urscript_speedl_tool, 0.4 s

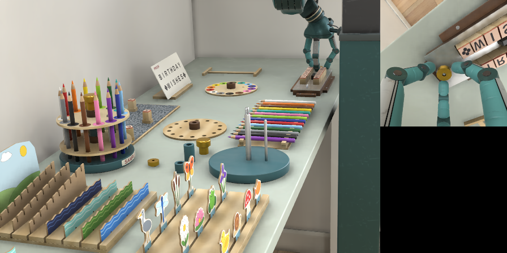R 392 478 2025, 0 100 -1, -99 0 -13, 32, tips 0 -24 153, 21 12 153, -21 12 153. Base. Camera 515, -2 31 95, 100 6 0

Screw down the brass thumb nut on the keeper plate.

speedl(in_tool([0.000, 0.000, 0.000, 0.00, 0.00, 0.00]), a=5)
rq_move(220)
set_thumb([0.000, 0.013, 0.000])
set_index([-0.012, -0.009, 0.000])
set_middle([0.013, -0.007, 0.000])
set_base([0.000, 0.000, 0.000])
